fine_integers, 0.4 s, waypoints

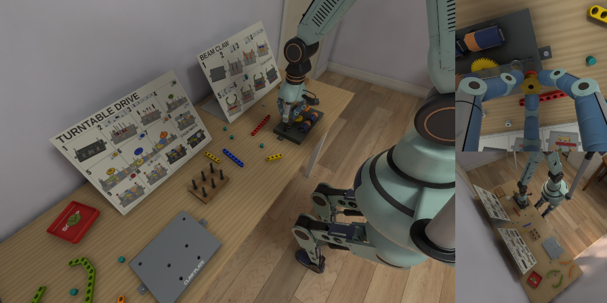R 339 -33 819, 0 0 -100, 73 69 0, 20, tips 0 -18 146, 15 8 147, -15 10 147. Base. Camera 108 572 1355, 44 -48 -76, -79 -62 -6
33916,-3284,81925,12458,28813,18,1990,0,-1824,14617,1536,846,14665,-1524,970,14670,0,0,0

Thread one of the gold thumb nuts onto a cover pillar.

33889,-3264,81878,23198,21143,-15,581,0,-841,14201,104,172,13968,-242,-36,13973,2,-23,-1
